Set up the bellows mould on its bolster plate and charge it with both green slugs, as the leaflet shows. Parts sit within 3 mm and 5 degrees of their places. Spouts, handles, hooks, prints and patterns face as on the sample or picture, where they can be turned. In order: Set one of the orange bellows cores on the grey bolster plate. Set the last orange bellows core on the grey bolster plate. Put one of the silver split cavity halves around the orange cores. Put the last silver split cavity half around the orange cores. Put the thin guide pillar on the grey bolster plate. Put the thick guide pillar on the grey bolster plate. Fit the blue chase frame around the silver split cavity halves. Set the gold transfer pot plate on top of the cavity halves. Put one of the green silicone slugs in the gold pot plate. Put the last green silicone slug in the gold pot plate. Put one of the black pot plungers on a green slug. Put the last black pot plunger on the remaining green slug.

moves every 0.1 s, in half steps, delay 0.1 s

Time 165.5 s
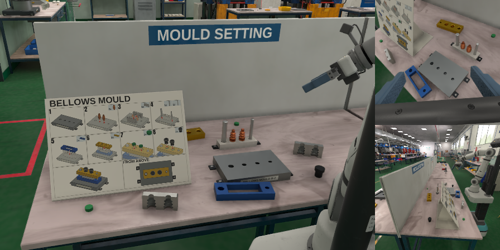C526 R587580471431564533552512585110e584521372

hold
B500500502
B500500509
B500500520
B500500533
B500500546
R497500499 B501500558
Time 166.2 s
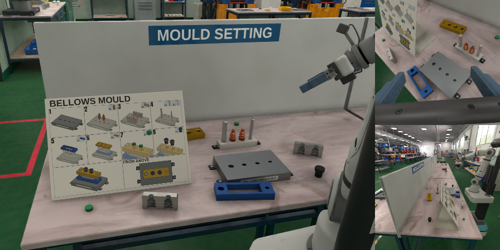C526 R583580470430564531548512587110e584521371

B501500570
B501499581
B500499591
R500500500 B500499599
B500499607
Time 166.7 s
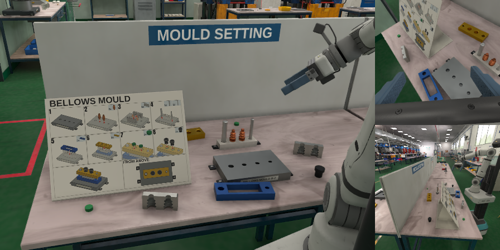C526 R566580466425564517532512594110e585521368

B500499614
R500500500500498500500 B500498619
B501499622
B500497622
B499495620
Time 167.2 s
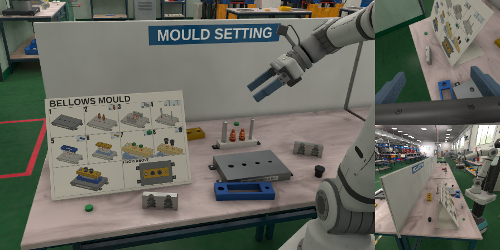C526 R540580452424565494502512599110e588521365

B502499616
B501496612
B500493604
B502498595
B502496590
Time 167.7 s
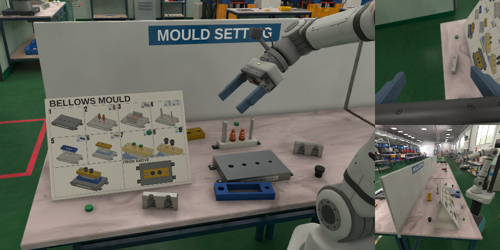C526 R522580431429564471472512595110e593521362

R503500501 B499492578
B501496566
B501495558
R501500502500502500500 B501493547
B502494536
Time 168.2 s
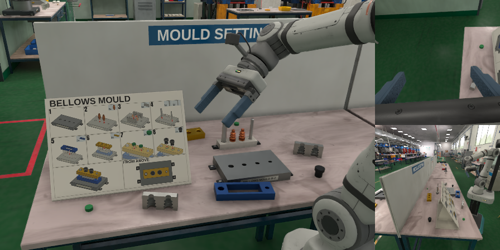C526 R512580414436565459455512588110e596521360

B502494527
hold
R506498504
hold
hold
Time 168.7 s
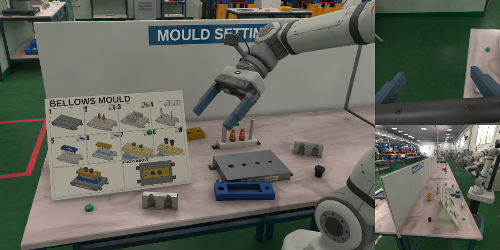C526 R512580409438564455450511586110e597521360

hold
hold
hold
hold
hold
R503502508500500500460 B500500500
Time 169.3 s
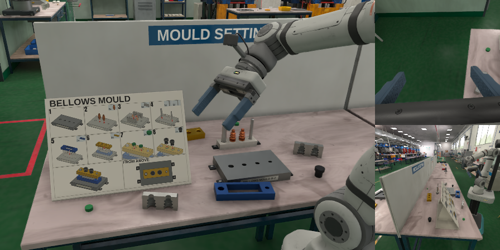C526 R512580410438564455450512586110e597521360

R507506519500500500460
R515514537503500497460
R515522554507500495500
R522532575511500490460
R532538591517500483460
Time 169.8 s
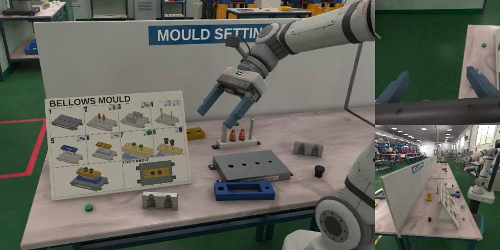C526 R514583417439566457450510586092e594520363

R534542596524500479460
R532544599528498477460
R536544598529498475467
R537544599529496475500
R535542600529494475500
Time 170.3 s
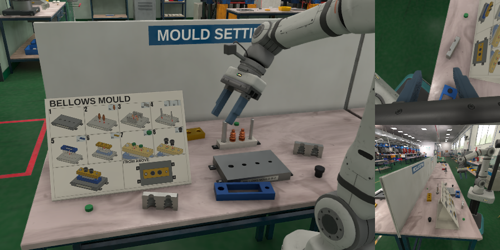C526 R522592439451581469450503587052e586518376

R536542602529492473500
R536542602529492473500
R535540600529490473500
R537538599527488474500
R537538599525486474500
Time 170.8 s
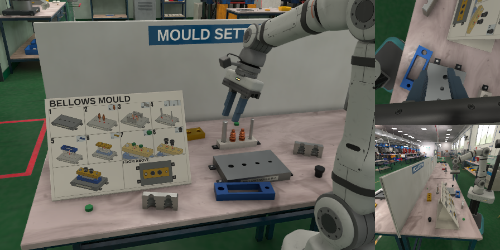C526 R532604467475596490443493582032e580519390

R538540601525486474500
R535538600525484474500
R535538600525482474500
R535536600523482475500
R535536600520480474500
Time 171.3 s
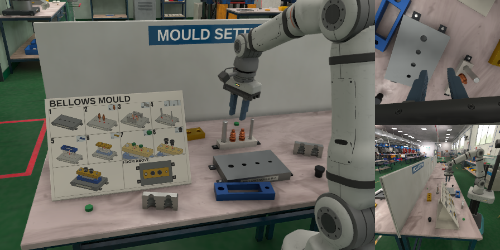C526 R542614493498600509430492571032e574522406

R534538598520478474500
R532540597517480477500
R530538593514482480500
R527536582512488485500
R521532565507492491500
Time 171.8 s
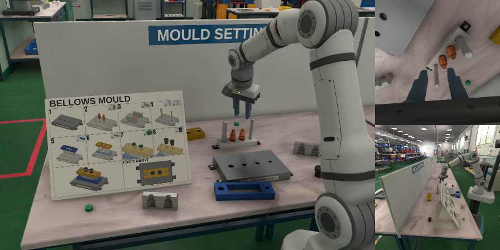C526 R551625518515596525418498557032e569530423

R513524542
R506518523
R501508508
hold
hold
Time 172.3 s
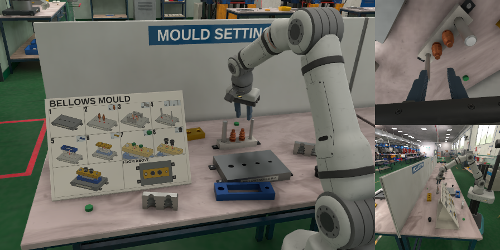C526 R554631528518594528416500554032e568534431

R500508500
R501518502
R501536504501498497500
R502548506
R502550506
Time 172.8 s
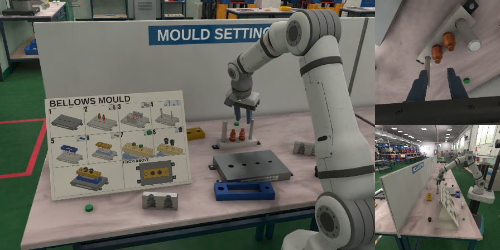C526 R555636529518594529415500553032e568535433

R501544504499500498500
R501532502
R498518501500500500468
R500508500
R502504499
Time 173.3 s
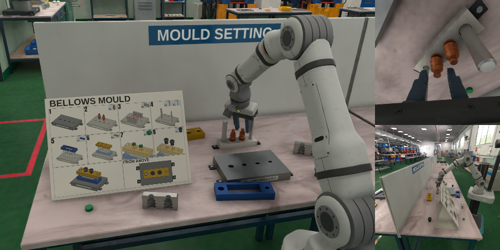C526 R555644530519594529415501553032e566539437

hold
hold
hold
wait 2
R500490500
R500478500
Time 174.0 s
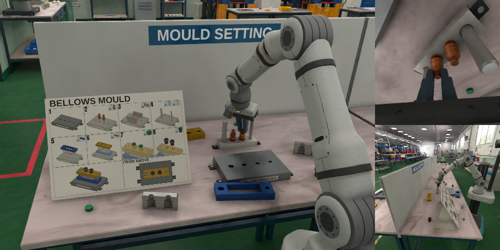C526 R555645529519594529415501553011e566539438

R500462500
R501452496
R502454482500494500500
R505460466500488500500
R508474451500478500500
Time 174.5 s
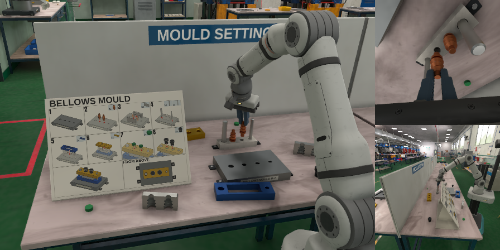C526 R555636528519594529414501552011e568535433

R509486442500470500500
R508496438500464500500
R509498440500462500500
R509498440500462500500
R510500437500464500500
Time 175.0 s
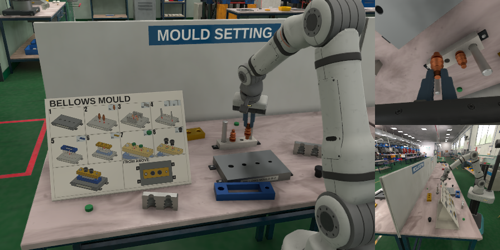C526 R557633514510594533404501527011e573527419

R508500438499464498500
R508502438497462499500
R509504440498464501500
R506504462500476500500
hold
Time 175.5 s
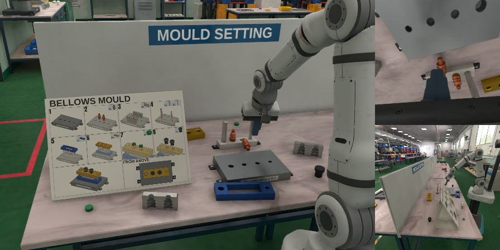C526 R559633497498594534400501493000e578522405

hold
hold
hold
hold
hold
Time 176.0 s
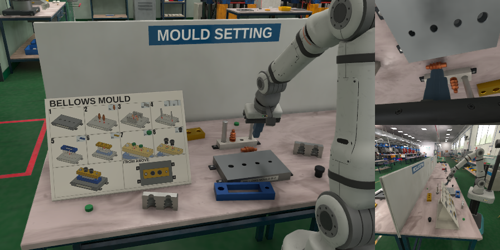C526 R559633496497594534401501489000e578521404

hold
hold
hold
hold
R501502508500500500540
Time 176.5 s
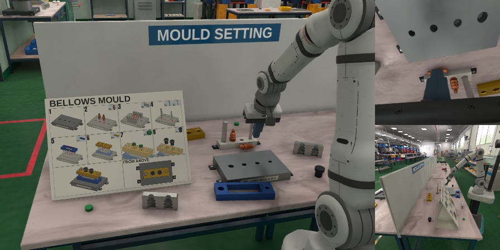C526 R559633496497594534401501489000e578521404

R500508519500498500540
R498518537500494500540
R498526554500490500540
R498534573500486500540
R499540581500484500540
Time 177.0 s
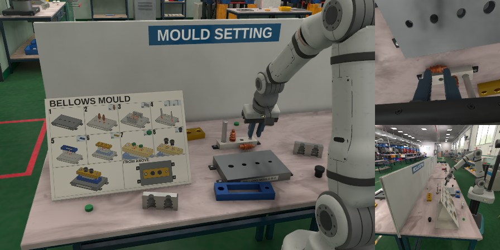C526 R559636501496594534401501486019e577524411

R499542575500486500540
R500540559500488500536
R500530536
R498522520
hold
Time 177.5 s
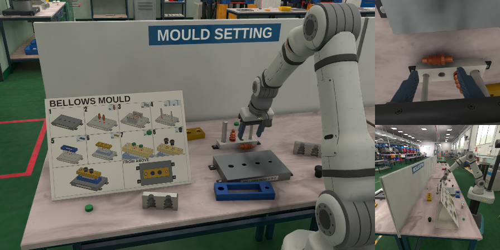C526 R559647520492594532403501474068e575532429

hold
hold
R500500500500498500500
hold
R500504500
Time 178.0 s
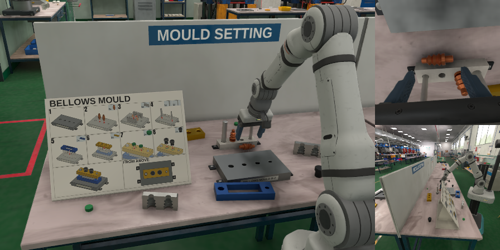C526 R559648520492594533404501474077e575533431

R500508500
R500520500
R500534500501500502500
R500540500
R500538500
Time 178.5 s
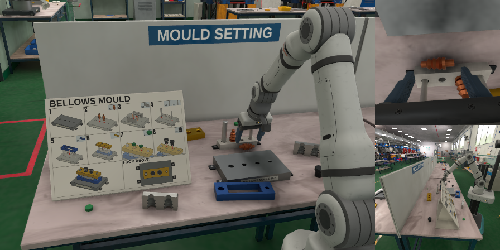C526 R558652521491594533404500473077e575534433

R500530500
R500520500
R500510500500500500475
R500504500
R500502500
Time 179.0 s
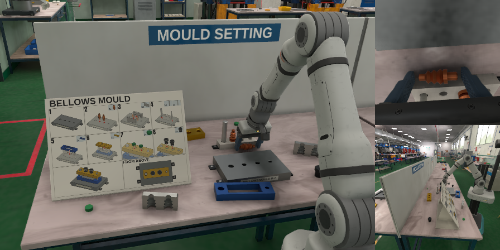C526 R559659520491594533404500473077e574537437

hold
hold
hold
hold
hold
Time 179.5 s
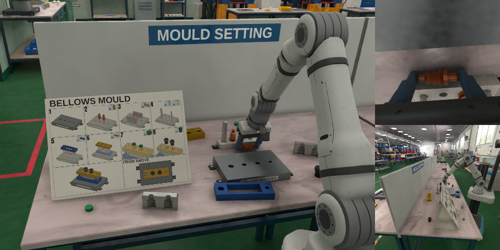C526 R558660520491594533404500473067e574537437

hold
R502492495
R504484486
R507476470
R507480459
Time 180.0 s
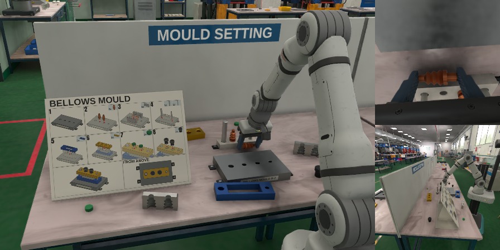C526 R559657519491594533404500473063e575536436

R506494468
R503510484
R501516496
R500512500
R500510500
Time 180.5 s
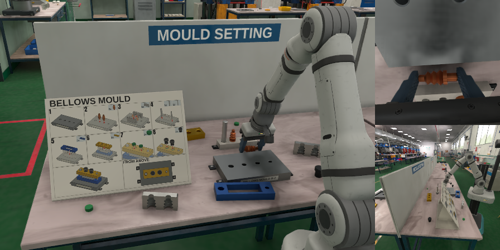C526 R560658513491594533404500473063e575533432

R500508500
R500504500
hold
hold
R500500500500500500515
hold
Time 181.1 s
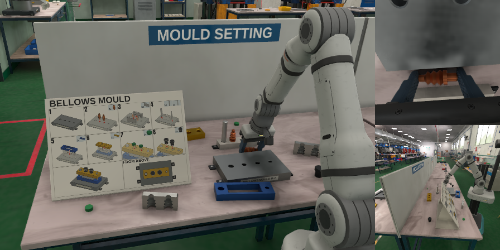C526 R560659513491594533404500473063e575534433

hold
hold
hold
hold
R500494500
R500486500
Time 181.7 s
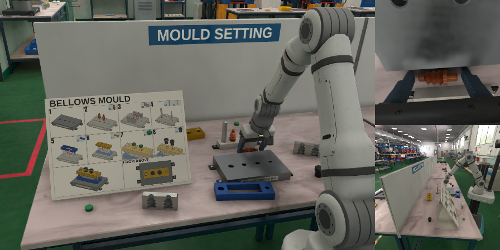C526 R560659513491594533404500473078e575534433

R500472500
R500458500
R502458499496506499460
R504470499486516496460
R506484498479524495460
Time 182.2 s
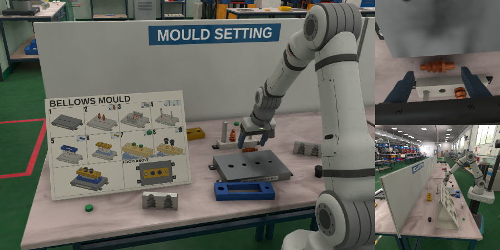C526 R560652513491594532403500475078e576531428

R508492497477526495460
R508494497476528498464
R508496497475528500500
R508496497475528500500
R508496497475528500500
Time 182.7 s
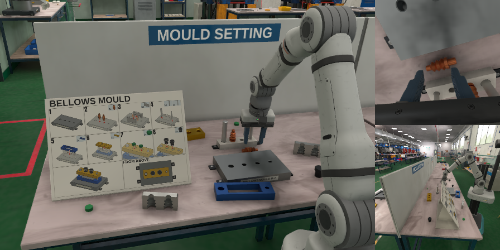C526 R562649512500599513400500498041e575534432

R506496498475530502500
R506498498476530504500
R506498498475528507500
R506496498475528507500
R504496499475528509500
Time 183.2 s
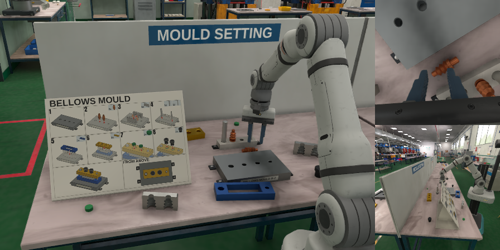C526 R564648512497600491403500525032e576539440

R504496499476528510500
R504498499478530510500
R504498501478530510500
R503496501479528514500
R503496501478528516500
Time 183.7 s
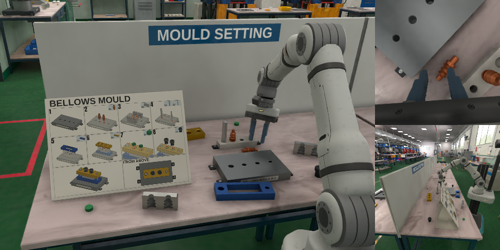C526 R565647512484595472413500550032e579545447

R503496501480528515500
R501498502480528515500
R501496502481528517500
R501496504483530519500
R501496504483530519500
